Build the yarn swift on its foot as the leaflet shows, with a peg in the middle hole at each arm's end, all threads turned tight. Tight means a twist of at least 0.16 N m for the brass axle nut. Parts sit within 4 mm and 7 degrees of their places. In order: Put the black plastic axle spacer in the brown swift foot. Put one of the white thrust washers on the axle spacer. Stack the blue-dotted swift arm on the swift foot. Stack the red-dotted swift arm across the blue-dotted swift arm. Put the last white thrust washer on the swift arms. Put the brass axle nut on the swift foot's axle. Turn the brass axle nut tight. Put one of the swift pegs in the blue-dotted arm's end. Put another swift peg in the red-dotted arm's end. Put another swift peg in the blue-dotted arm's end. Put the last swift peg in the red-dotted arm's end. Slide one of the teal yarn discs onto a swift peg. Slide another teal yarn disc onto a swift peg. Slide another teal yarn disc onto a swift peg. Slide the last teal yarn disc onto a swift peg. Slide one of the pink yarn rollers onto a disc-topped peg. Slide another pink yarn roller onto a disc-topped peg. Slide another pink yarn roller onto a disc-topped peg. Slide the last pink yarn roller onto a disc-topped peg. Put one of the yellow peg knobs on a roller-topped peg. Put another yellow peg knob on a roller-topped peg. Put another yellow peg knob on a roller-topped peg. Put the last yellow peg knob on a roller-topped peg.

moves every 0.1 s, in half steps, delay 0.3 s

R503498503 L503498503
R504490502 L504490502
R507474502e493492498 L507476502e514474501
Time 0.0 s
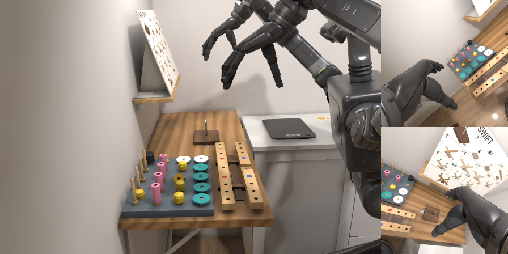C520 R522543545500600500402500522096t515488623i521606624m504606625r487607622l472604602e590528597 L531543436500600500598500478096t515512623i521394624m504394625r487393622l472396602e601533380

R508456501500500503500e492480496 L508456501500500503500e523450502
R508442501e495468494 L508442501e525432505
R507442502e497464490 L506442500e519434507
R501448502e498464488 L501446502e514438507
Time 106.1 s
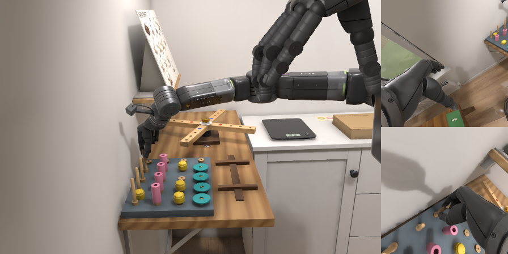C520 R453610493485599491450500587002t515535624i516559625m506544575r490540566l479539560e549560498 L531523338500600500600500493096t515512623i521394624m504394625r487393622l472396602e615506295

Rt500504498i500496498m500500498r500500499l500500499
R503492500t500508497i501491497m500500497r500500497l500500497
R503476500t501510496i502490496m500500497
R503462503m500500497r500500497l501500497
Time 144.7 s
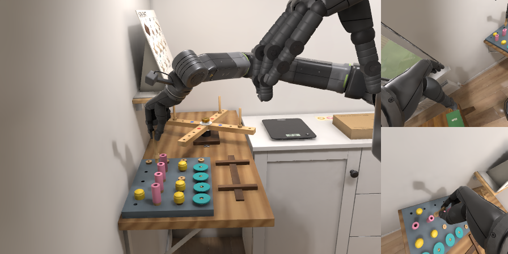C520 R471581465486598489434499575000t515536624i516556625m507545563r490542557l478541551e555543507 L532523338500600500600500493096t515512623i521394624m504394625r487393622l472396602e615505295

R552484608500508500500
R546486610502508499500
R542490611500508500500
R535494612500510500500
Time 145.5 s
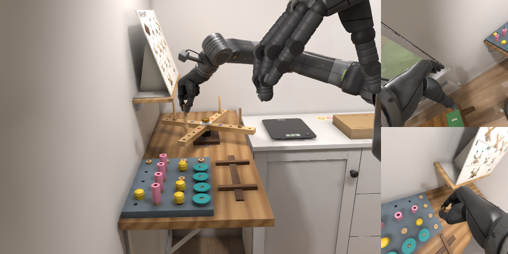C520 R490576508484598491443498582000t515536624i516556625m507545563r490542556l478541551e578544535 L532523338500600500600500493096t515512623i521394624m504394625r487393622l472396602e615505295

R495536599501506502500
R488552576
R486556546502504499500
R490550522
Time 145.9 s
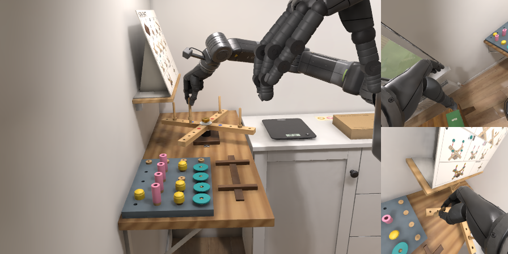C520 R492577528484598493447497585000t515536624i516556625m507545563r490542556l478541551e585546540 L532522338500600500600500493096t515512623i521394624m504394625r487393622l472396602e615505295

R497532505
R500514500
R502502499500500503500
hold
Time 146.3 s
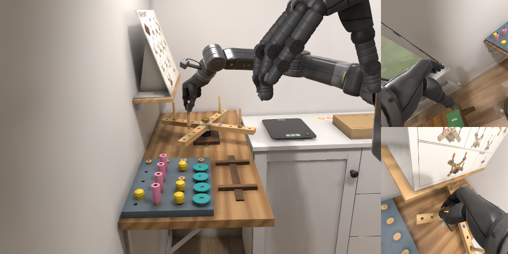C520 R489589539484599493449498586000t515536624i516556625m507545563r490542556l478541551e586551541 L532523339500600500600500493096t515512623i521394624m504394625r487393622l472396602e615505295

hold
hold
hold
R500498497
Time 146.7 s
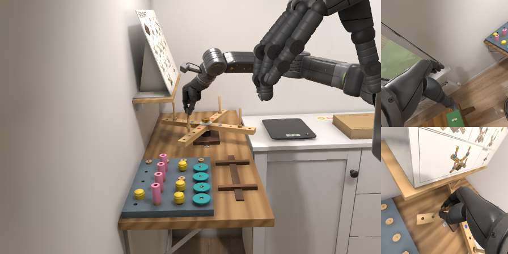C520 R489590539483598493449497586000t515536624i516556625m507545563r490542556l478541551e587551541 L532523339500600500600500493096t515512623i521394624m504394625r487393622l472396602e615505295

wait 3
R500500500497500500500
R501504502496500498500
R501508502
R500512500
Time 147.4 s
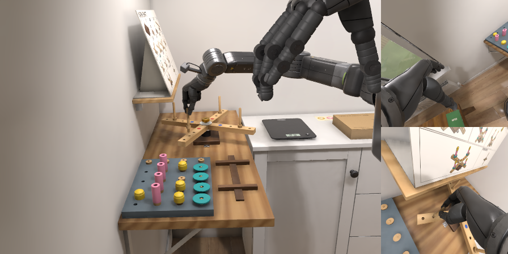C520 R489590539483598493449497586000t515536624i516556625m507545563r490542556l478541551e587551541 L532523338500600500600500493096t515512623i521394624m504394625r487393622l472396602e615505295

R500516500
R502520499
R502520499
R502518499
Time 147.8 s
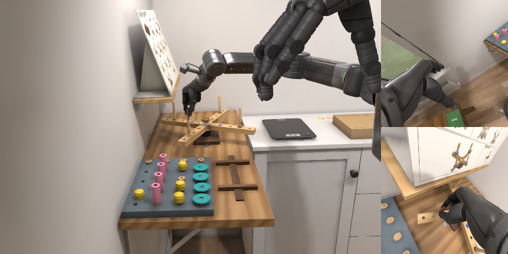C520 R489592539484598492449499586000t515536624i516556625m507545563r490542556l478541551e587552541 L532523339500600500600500493096t515512623i521394624m504394625r487393622l472396602e615505295

R500512500
hold
hold
hold
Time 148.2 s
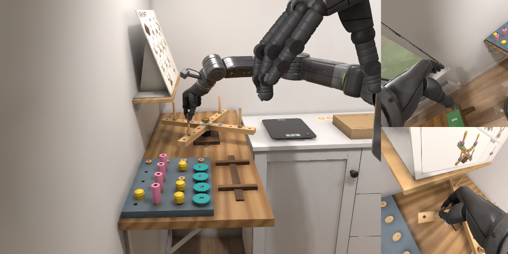C520 R489596539484598492449499586000t515536624i516556625m507545563r490542556l478541551e587553541 L532523338500600500600500493096t515512623i521394624m504394625r487393622l472396602e615505295

R502502499t501506498i501495498
R502506499t500501500i500499500
Rt500499500i500501500
Rt500498500i500501500
R500496500t500498500i500502500
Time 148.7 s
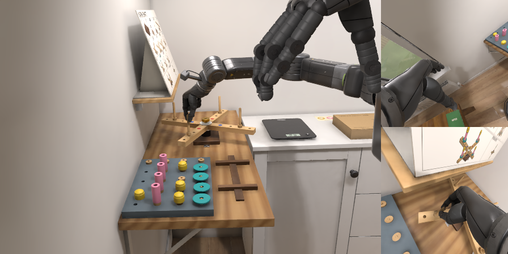C520 R489597539484598492449499586000t515536624i516557625m507545563r490542556l478541551e587554541 L532523338500600500600500493096t515512623i521394624m504394625r487393622l472396602e615505295

R500492500t500497500i499503500
R500482500t500497500i499503500
R502470499i499503500m500500502r500499502l500499502
R502462499i500502500m500499507r500498506l500499505
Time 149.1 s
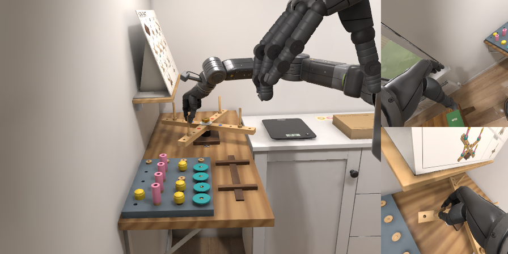C520 R489597539484598492449499586004t515533624i516559625m507545563r490542556l478541551e587554542 L532523339500600500600500493096t515512623i521394624m504394625r487393622l472396602e615505295

R502464499m500499505r500499505
R500476500i500501500m499499507
Rm499499505r500500502l500500502
Rm499500505r500500502
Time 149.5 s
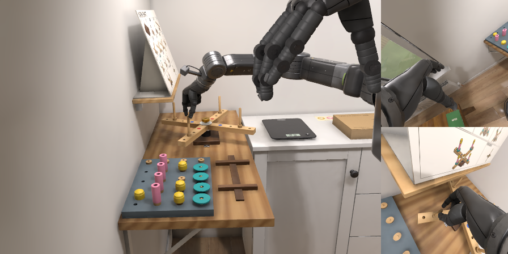C520 R490591539484598492449499586007t515531624i515562626m507544568r490540561l478540555e587552541 L532522338500600500600500493096t515512623i521394624m504394625r487393622l472396602e615505295

Rm500500502l500500502
Rm500500502r500500502
Rt500498500i500502500
R502498499t500489502i499512502
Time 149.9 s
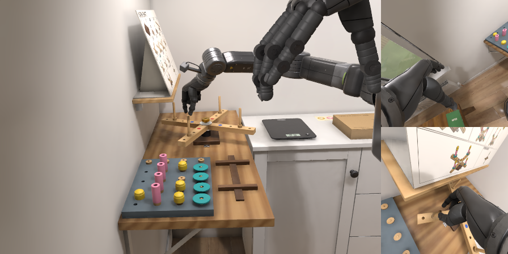C520 R489590539484598492449499586007t515531624i515563626m506543573r490540563l478540557e587552541 L532523339500600500600500493096t515512623i521394624m504394625r487393622l472396602e615505295

Rt500475502i499527501l501500501
Rt500464499i500534499r500500501
Rt500467497i500530496
Rr500500501l500499501
hold
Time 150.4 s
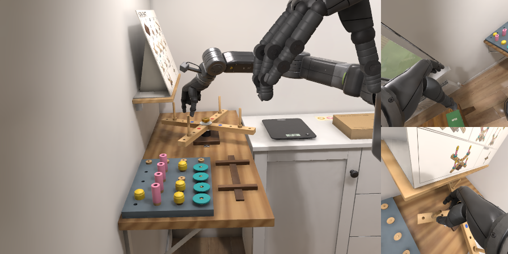C520 R489590539484598492449499586042t515508626i515588627m506543574r490540565l479540559e587552541 L532523338500600500600500493096t515512623i521394624m504394625r487393622l472396602e615505295

hold
hold
hold
R514490486498498501500t500509502i500489502
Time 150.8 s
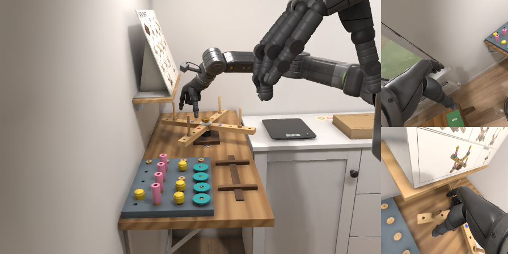C520 R489590539484598492449499586072t515488623i515605624m506543574r490540566l479539560e587552541 L532523338500600500600500493096t515512623i521394624m504394625r487393622l472396602e615505295

R529482470498496501500t500515502i500483500
R540482442498494501500t500515499i500484496
R542492420498492501500t500511496i500488489
R539504401498490501500t500509490i500495492
R533510396497488503500t500504494i500497494
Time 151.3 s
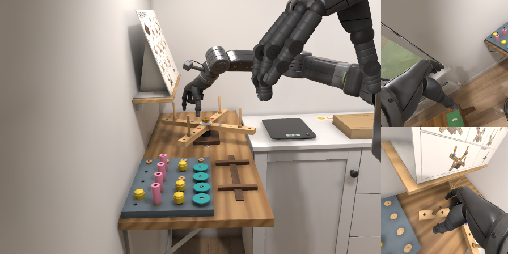C520 R493588535483598491448499585054t515499625i515591625m506543574r490540566l479539560e589551542 L532523339500600500600500493096t515512623i521394624m504394625r487393622l472396602e615505295

R524516393497486503500t500502495
R516522392496484501500t500501499i500498500
R507534397496484501500t500505499i501496500m500500498r500500499l500500498e467504483
R499548406497486503500t500501500i500499500m500501500r499500500l501500500e466504482
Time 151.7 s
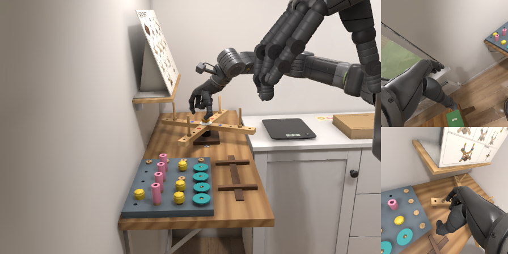C520 R500589516482598488442499582039t515509617i515583615m506543574r490540566l479539560e590552543 L532522338500600500600500493096t515512623i521394624m504394625r487393622l472396602e615505295

R490568427497486503500t500503499i500497499m500500499r500500499l500500499e466520482
R486582449497488503500t500505499i500495499m500500497r500500497l501501498e474530485
R488590473496490501500t501507499i501494499l501500497
R491578489497492503500t500498498i500504500m500500502r500500502l500500501
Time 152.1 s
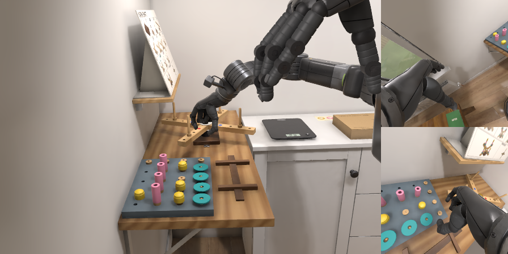C520 R501598495482597484433499574035t515512616i515580614m506544574r490540565l479539559e583554539 L532522338500600500600500493096t515512623i521394624m504394625r487393622l472396602e615506295

R497562497t500495498r500500502
R500542500m500500503l500500502
R500520500500498500500r500500501l500500501
Ri500501500
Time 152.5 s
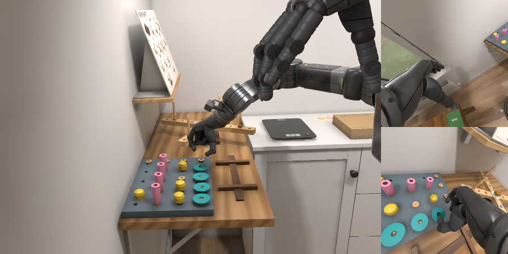C520 R499615491482597482429500571033t515514614i515580614m506543574r490540565l479539559e581560538 L532523338500600500600500493096t515512623i521394624m504394625r487393622l472396602e615506295

hold
hold
hold
R500518503
R498536501
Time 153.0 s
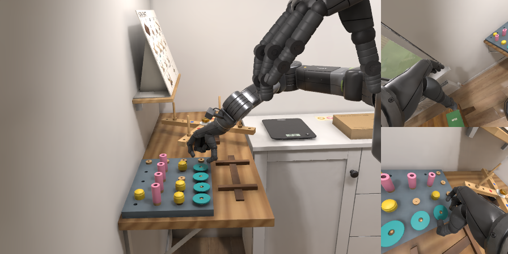C520 R499617491482597481429500570037t515511613i515582614m506543574r490540566l478539560e581561538 L532523338500600500600500493096t515512623i521394624m504394625r487393622l472396602e615506295

R498546501
R500538500t500503496i500497496
R501522502t501505494i501495494
R500510500
R500500500t501504497i501496498
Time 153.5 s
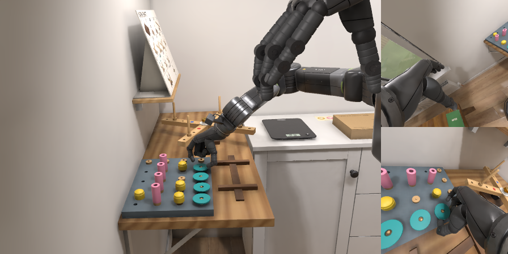C520 R498624491482597482429500570037t515511613i515582614m506543574r490540566l478539560e581565537 L532523338500600500600500493096t515512623i521394624m504394625r487393622l472396602e615506295

Rt500504498i500496499
Rt499501500i500498500
Rt500502500i501496499m500500499r500500499l500500499
Rt500503500m500500497r500500497l501500497
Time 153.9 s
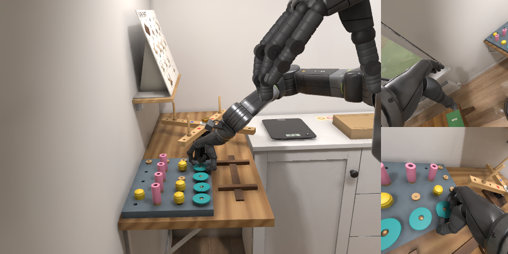C520 R498626491482597481429500570029t516516607i516577608m506543574r490540566l478539560e581565537 L532523338500600500600500493096t515512623i521394624m504394625r487393622l472396602e615506295

Rt501504499i501495499
R500496500t500505499m500500497r500500497
R501480502i500495499m500500497r500500497l500501498
R501460507i500494498m500500497
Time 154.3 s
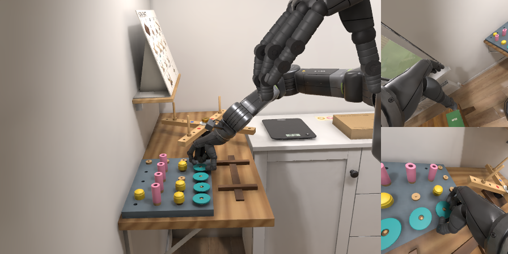C520 R498626491482597482429500570028t516517607i516576608m506543573r490540565l479539558e581565537 L532523338500600500600500493096t515512623i521394624m504394625r487393622l472396602e615506295

R507442530501502502500t500506499i501493498m500500497r500500497l500500498
R515436558500504500500t500507498i501492498m500500497l500501498
R521438587500506500500
R523446604500506500500m500500497r500501498l500501498
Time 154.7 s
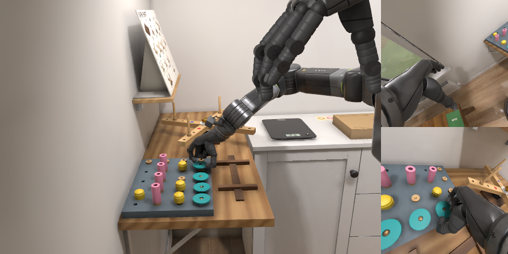C520 R499621492482597482429500570027t516517607i516576608m506544569r490540561l479540555e582563539 L532523338500600500600500493096t515512623i521394624m504394625r487393622l472396602e615506295

R525456616500506500500
R526460617500508500500
R527466619500508500500m500501498r499501498l500501498
R527466619500510500500
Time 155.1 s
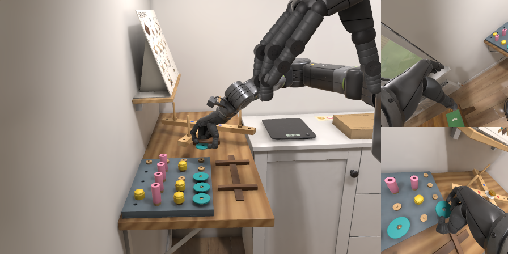C520 R502610509481597483431500573027t516518607i516576608m506544565r491541558l478541553e596559546 L532523338500600500600500493096t515512623i521394624m504394625r487393622l472396602e615506295

R524468618500510500500
R526468617500510500500r500502499
R526470617500508500500
R527472619500510500500
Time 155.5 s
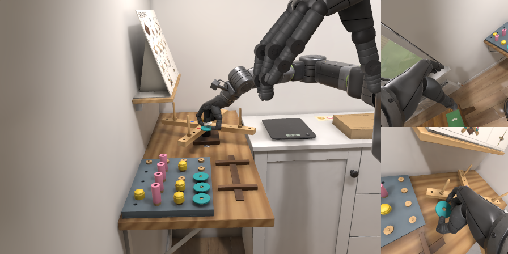C520 R508603533480597483436500577028t516518607i516576608m506545563r490542556l478542551e609558550 L532522339500600500600500493096t515512623i521394624m504394625r487393622l472396602e615506295

R526472620501510502500
R526472620503510500500
R526472620502508499500
R526474617500508500500
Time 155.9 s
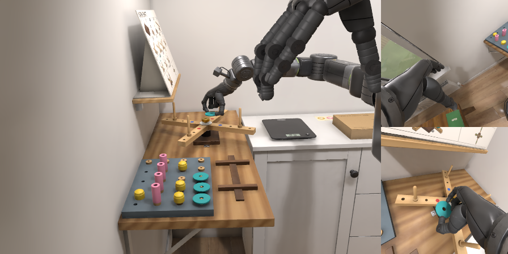C520 R513598556479596484441500581028t516518607i516576608m506545563r490543556l478542551e617557551 L532522339500600500600500493096t515512623i521394624m504394625r487393622l472396602e615506295

R526476617500508500500
R526478617501508502500
R522482610503506500500e482490500
R519488594502506499500e477490498
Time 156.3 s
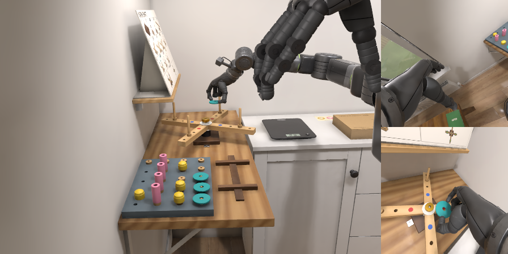C520 R518593580478597485445500584028t516518607i516576608m506545563r490543556l478542551e619557551 L532522339500600500600500493096t515512623i521394624m504394625r487393622l472396602e615506295

R513498568e479492497
R509508545
R504506520
hold
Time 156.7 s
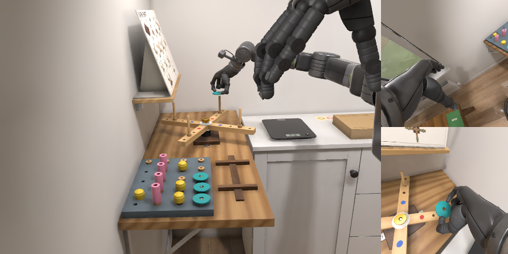C520 R523590601478597486449501586028t516518607i516576608m506545563r490543556l478542551e615555551 L532522339500600500600500493096t515512623i521394624m504394625r487393622l472396602e615506295

hold
hold
hold
R499498498
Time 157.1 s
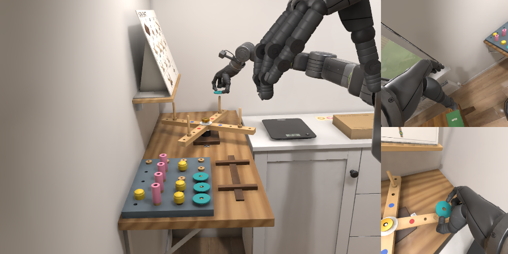C520 R524591606478597487449500586028t516518607i516576608m506545563r490543556l478542551e614555551 L532522339500600500600500493096t515512623i521394624m504394625r487393622l472396602e615506295

hold
R499500496
R499502493
R500506494501500502500
R500510497
R499516498
